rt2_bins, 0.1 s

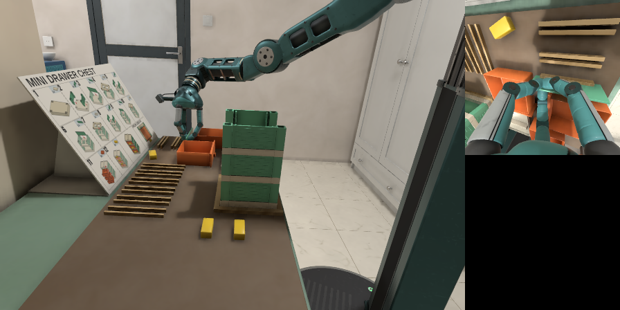R 603 41 57, -12 29 -95, -16 -95 -27, 0, tips 0 -6 151, 6 3 151, -9 5 152. Base. Camera 138 769 345, 35 -86 -38, -92 -40 5

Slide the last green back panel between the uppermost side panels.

0 128 128 130 128 128 128 206 128 128 128 128 128 128 128 128 128 128 128 128
